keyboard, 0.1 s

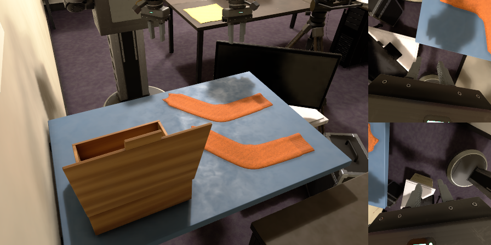R -107 515 1120, 3 100 -3, -84 4 55, 40. L 212 514 1095, 6 97 -22, -91 -4 -42, 40. Base. Camera 652, 0 66 75, 100 0 0

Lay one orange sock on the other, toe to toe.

B 18 0 -0.1
